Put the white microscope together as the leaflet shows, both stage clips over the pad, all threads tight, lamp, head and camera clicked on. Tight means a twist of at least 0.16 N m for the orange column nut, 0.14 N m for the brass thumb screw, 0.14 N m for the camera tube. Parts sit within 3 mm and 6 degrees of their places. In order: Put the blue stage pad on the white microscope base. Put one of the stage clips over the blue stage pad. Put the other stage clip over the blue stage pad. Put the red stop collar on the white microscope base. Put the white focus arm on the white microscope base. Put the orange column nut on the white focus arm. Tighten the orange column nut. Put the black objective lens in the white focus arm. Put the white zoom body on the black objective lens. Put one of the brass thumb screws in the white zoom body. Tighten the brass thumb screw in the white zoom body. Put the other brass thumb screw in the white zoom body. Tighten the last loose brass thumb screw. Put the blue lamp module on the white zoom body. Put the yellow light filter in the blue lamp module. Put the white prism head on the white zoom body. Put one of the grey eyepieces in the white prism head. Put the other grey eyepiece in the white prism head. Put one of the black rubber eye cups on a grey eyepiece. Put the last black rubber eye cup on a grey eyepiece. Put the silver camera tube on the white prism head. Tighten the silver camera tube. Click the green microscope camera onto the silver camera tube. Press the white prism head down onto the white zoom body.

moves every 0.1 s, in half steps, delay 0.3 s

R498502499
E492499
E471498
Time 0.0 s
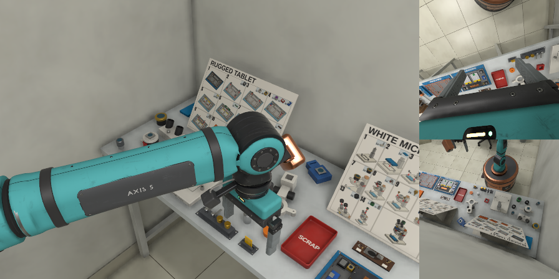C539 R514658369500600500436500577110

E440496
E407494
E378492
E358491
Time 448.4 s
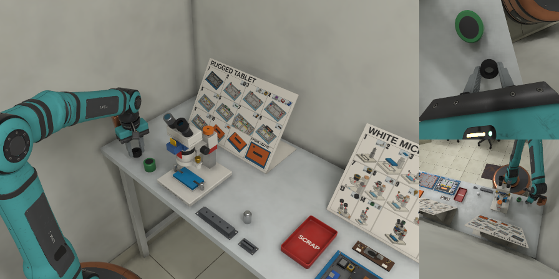C539 R423726518500600500418500443036

R521376473506496495500
R527376465509494491500
R533378462511494488500
R536382457512492487500
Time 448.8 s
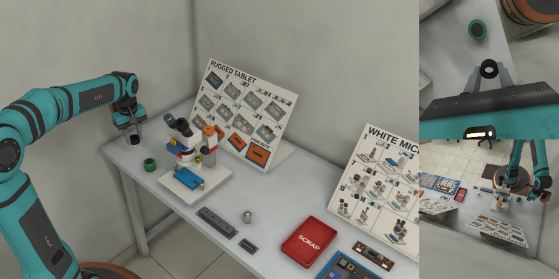C539 R424708516501600502419502442036

R540382457512492487500
R540384455513492487500
R544386451514492486500
R548396444514492483500
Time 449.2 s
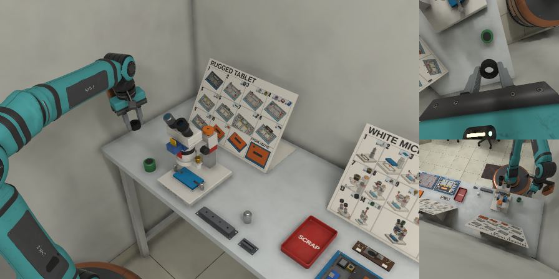C539 R429690511506600507421509439036

R555404437514492483500
R561416428514492480500
R567426423514492481500
R565444424514492481500
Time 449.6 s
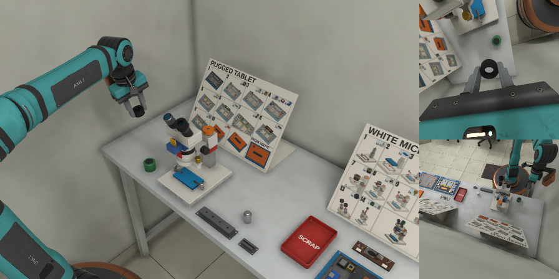C539 R436671503513598515425520437036

R560456428512492481500
R553470437509494484500
R549480447507496487500
R544494459506498491500
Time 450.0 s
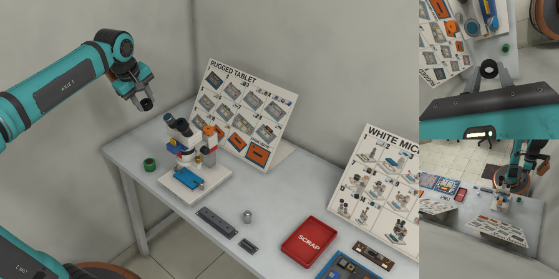C539 R448658490523594525432534435036

R540508466504498493500
R536520476
R530526485
R523526492
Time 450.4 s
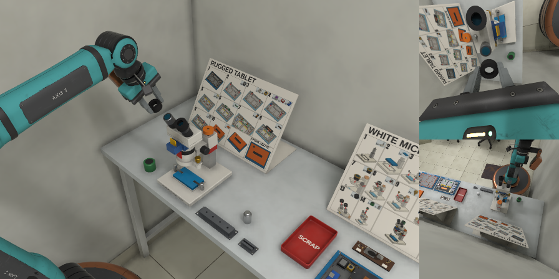C539 R456655482529591530436541435036

R514522497
R507514499
R503508500
hold
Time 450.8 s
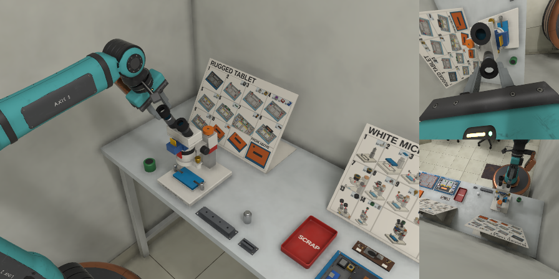C539 R460659480530590531437543435036

hold
hold
R500500497
hold
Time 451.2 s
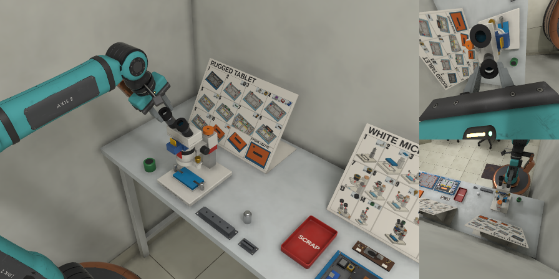C539 R461660481530590531437543435036

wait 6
R500502497
hold
R501504499
hold
R501504499
R501504499
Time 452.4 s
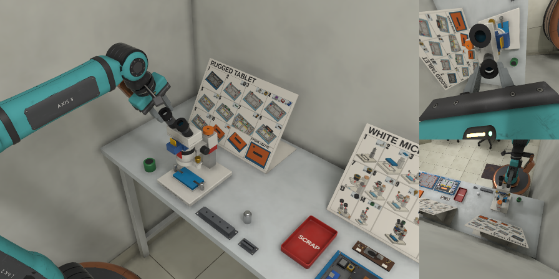C539 R461661481530590531437543435036

R501504499
R501504499
R501504499
R501504499
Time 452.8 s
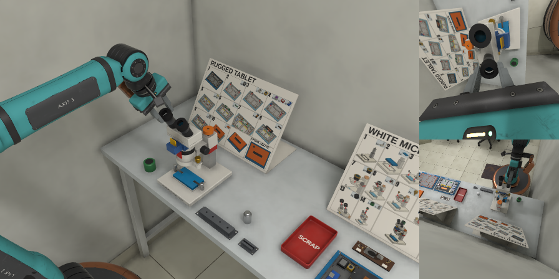C539 R461661481530590531437543435036

R501504499
R501504499
hold
hold
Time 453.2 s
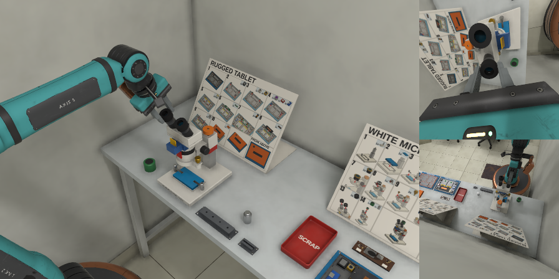C539 R461662482530590531437543435036

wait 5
R500500497
R501502499
hold
R501502499
R500502497
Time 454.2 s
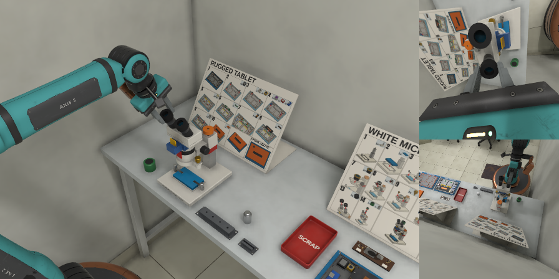C539 R462663482530590531437543435036

R500502497
R500502497
hold
hold
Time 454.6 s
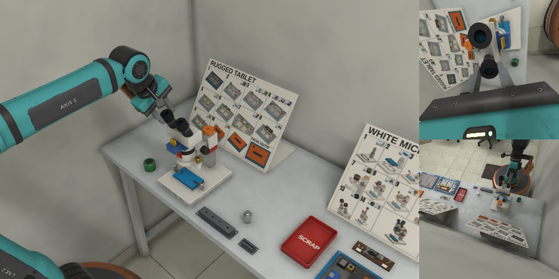C539 R462663482530590531437543435036

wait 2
R501500496500500500514
R501498496500500500512
hold
R499498496
hold
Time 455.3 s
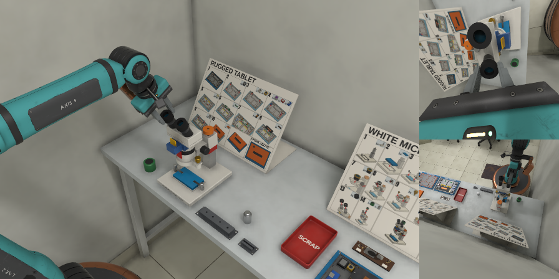C539 R462663482530590531437543435040

hold
R500500497
hold
hold
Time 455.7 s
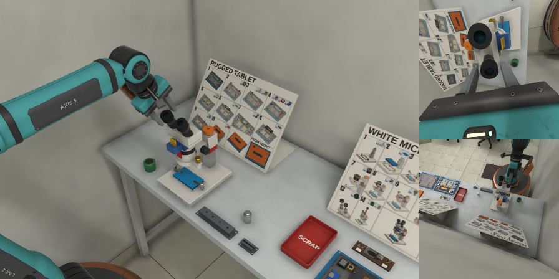C539 R462663482530590531437543435048

R499496496
R499492493
R496480490
R492468486
R489458480
R489454474500500500495
R503462469499498501500
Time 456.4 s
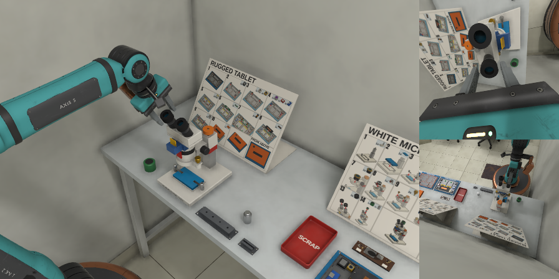C539 R462662482530590531437543435048

R520474461497498503497
R542488451494496503500
R559496441493494504500
R576500429490492504500
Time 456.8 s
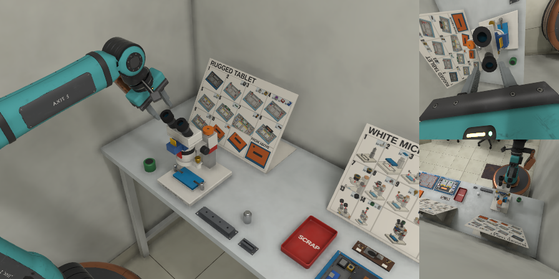C539 R461655478529591530437542435040

R587500417488492505500
R594504410487490506500
R599512409485488507500
R598534421484486508500
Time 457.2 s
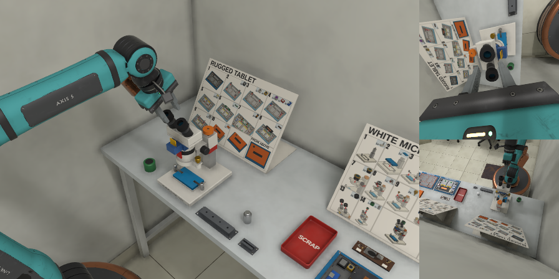C539 R470654468526592528439538430040

R598554434482486509500
R591574448480484510500
R587588456479484513500
R583594462478482513500
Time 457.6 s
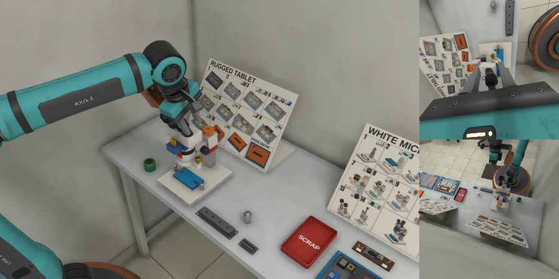C539 R484656456521595523442531424040

R582596465480484513500
R580596466481484514500
R577600469482484513500
R570604470484484512500
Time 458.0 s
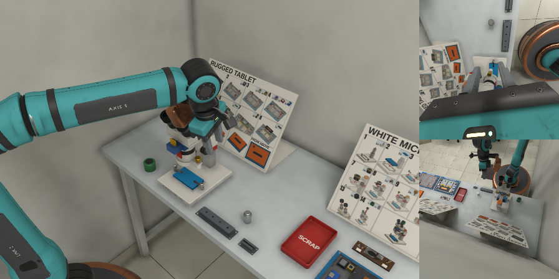C539 R499669448512598514448519417040

R562608472487488509500
R549612478490490507500
R536616483
R525610486
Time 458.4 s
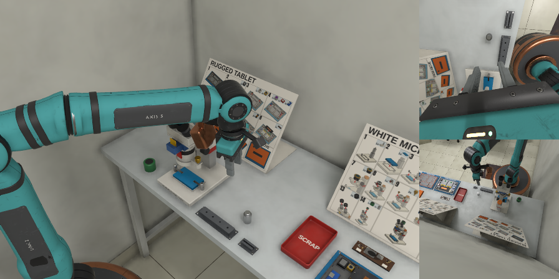C539 R512685444504600504456506411040

R518598487
R513584490500500500500
R509576491
R504568494
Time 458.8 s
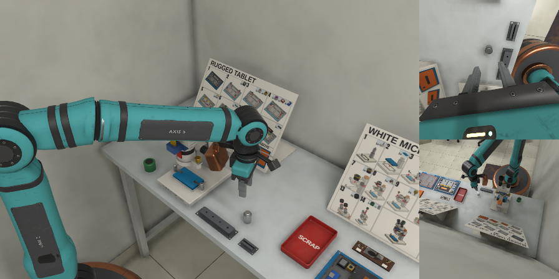C539 R520706441500600500459500409040

R501564497
R501550497
R499536498
R501518497
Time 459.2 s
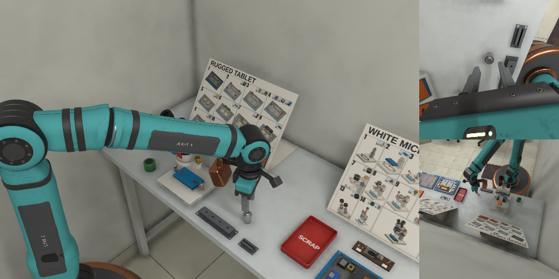C539 R521719440500600500459500409040

hold
R501504497
hold
hold
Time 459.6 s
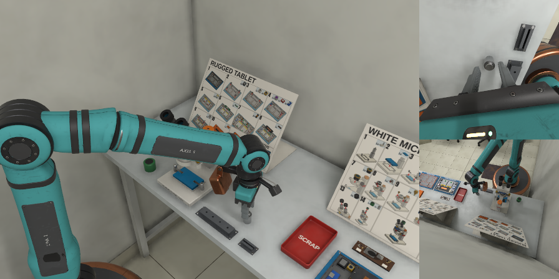C539 R521725440500600500459500409040

hold
hold
hold
hold
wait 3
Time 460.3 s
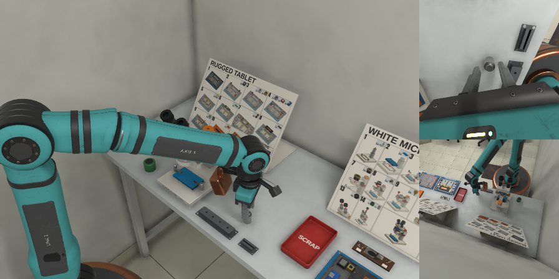C539 R521725440500600500459500409040

hold
R498512496500500500495
R498522496
R497526497501500502495
R499522498
R499516498
R499510498
R499506498
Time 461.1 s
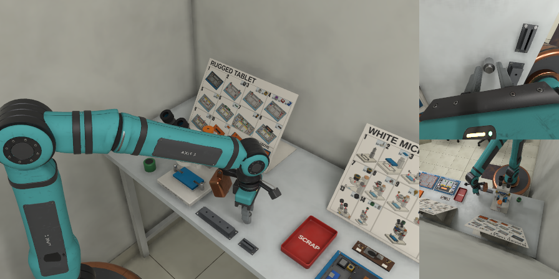C539 R521728440500600500459500409033

hold
hold
R501500497
hold
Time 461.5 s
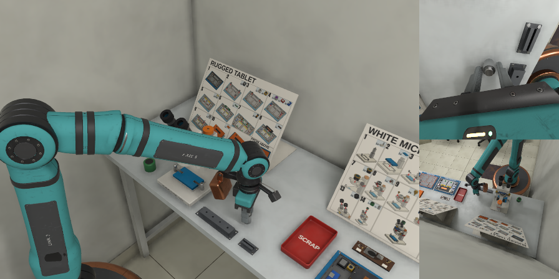C539 R521730440499600500459500409033

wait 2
R499500498500500500495
hold
R499500498500500500495
hold
R501500497500500500495
